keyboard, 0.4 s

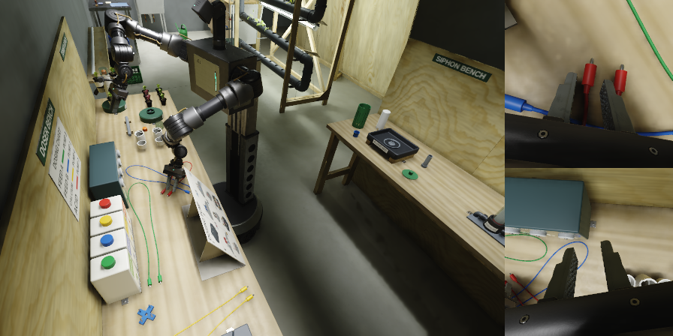R -677 713 1221, -36 87 -32, -67 0 74, 29. L -375 1040 985, -20 81 -55, -94 0 34, 29. Base. Camera 1071, 4 66 75, 100 -6 0

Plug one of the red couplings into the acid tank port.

L> a3 f11 s7
